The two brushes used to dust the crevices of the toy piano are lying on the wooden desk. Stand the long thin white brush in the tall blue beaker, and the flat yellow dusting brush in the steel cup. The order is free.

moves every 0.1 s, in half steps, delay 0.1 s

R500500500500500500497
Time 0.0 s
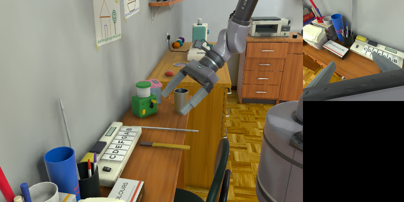C523 R513584441429565475457487589110e587467434

R501506504500502500500
R504514509498504501486
R507526522496508501500
R512542533493514500487
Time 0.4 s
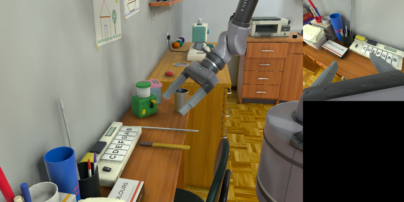C523 R513586442428565476459487590096e586468436

R517558544491520501500
R522570551491524501486
R525574553493526500500
R529576551494528502489
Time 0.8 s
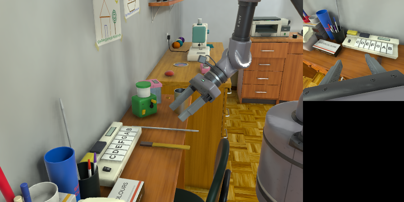C523 R517599452424563482473494596069e580477449

R534578547496530501500
R537578545496532501496
R540576543496532501500
R544576541496532498500
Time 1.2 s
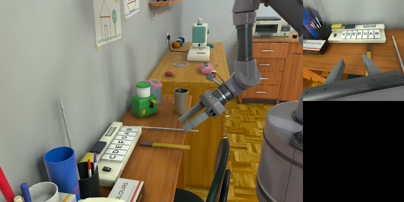C523 R525616462421561496494498600054e576492466

R544570533498532497500
R539560527499530498500
R530544521501522497500
R522530514501514497500
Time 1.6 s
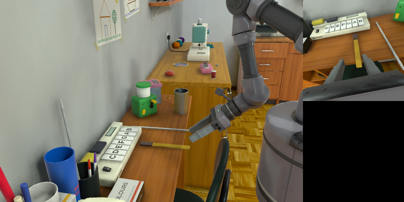C523 R533630468422562512516501599054e576509478

R512516507502508499500
R504506502500504500500
hold
hold
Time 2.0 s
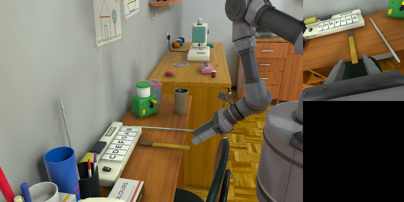C523 R536633470423562516520500598054e577515481

R496504501
R489512502
R482522502
R478530503
R474534505
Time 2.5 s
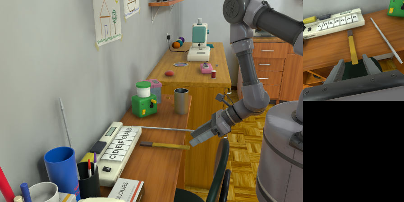C523 R534635470423562516520500598054e574517480

R473534506
R477528506
R485520503
R493514500
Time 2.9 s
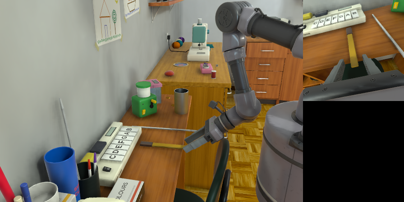C523 R528642471423562516520500598054e568524479

R497508502
hold
hold
R500500500500500500460
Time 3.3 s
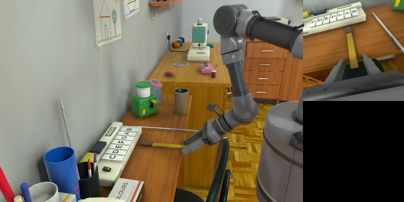C523 R527644472423562516521500598054e567525479

R500500500500500500460
R500500500500500500460
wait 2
R500500500500500500463
hold
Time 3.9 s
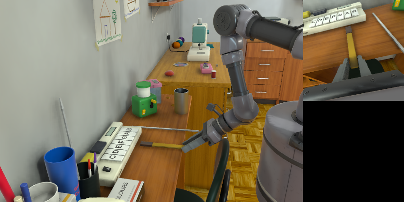C523 R527644472423562516521500598021e567525479

hold
R500498500
R500490500
R500478500
R500458500
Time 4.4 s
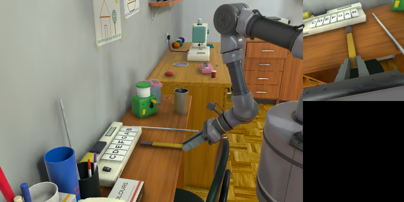C523 R527643472423562516521500598021e567524479

R500442500
R499436498500500500500
R497438499
R498452501
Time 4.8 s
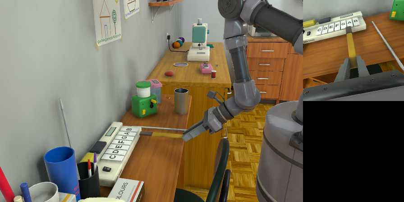C523 R527631472424562516521500598021e569512475

R498470501
R500486500
hold
hold
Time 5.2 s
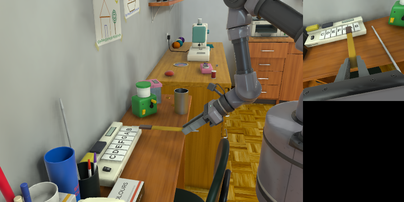C523 R527625472424562516521500598021e571504472

hold
R501500502502496499500
R503500501505492497500
R506498501509486496500
R510496501514480493500
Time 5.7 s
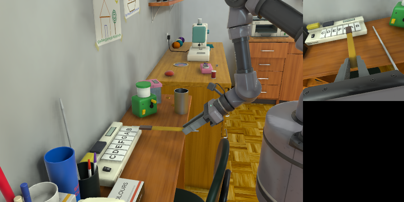C523 R527625472424563515518498598021e572503472

R512496504517474489500
R514496503518470488500
R515496504518468488500
R514494507519470489500
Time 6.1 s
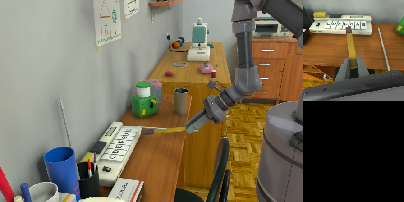C523 R529624472426567509499485599021e576499472

R516494509521470488500
R516494509520470487500
R515492512520470487500
R517492515521472488500
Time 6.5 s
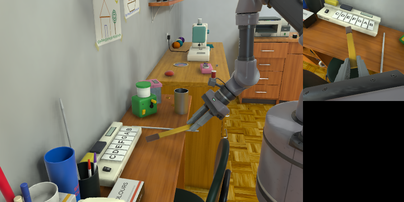C523 R533623474432573502471471591021e581494470

R517490518523472487500
R516488521522472486500
R517486522523474485500
R518484527523474485500
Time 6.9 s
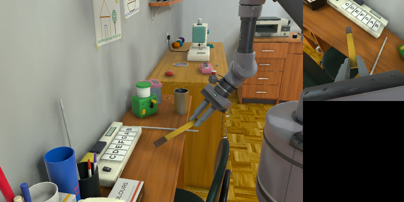C523 R537620478439579501449460577021e584488467

R518482531525476483500
R520480534525478483500
R519474536525478483500
R519470540526478481500
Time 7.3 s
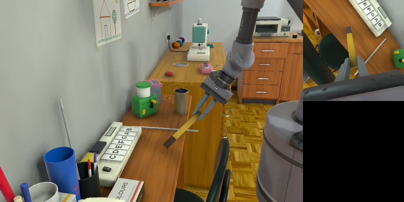C523 R541616485448585506432455558021e587482461

R520468542527480480500
R523464545528482481500
R522460548528482481500
R520456549528482481500
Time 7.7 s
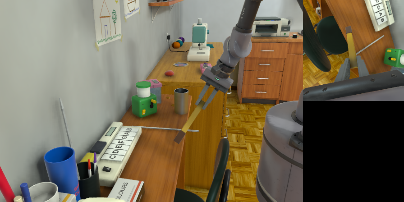C523 R546609494459590517418456537021e590476454

R519454550530484480500
R518450553531486482500
R518446556531486482500
R516444557531486482500
